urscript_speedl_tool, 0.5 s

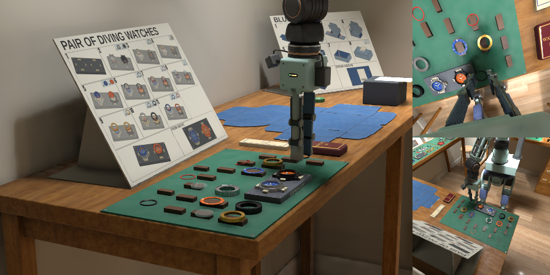R 185 339 1343, -1 100 2, 54 -1 84, 31. Base. Camera 399, 0 23 97, 100 2 0

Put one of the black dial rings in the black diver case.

speedl(in_tool([0.006, -0.112, 0.014, 0.00, -0.23, -0.13]), a=5)
rq_move(206)
set_base([0.000, 0.000, 0.000])
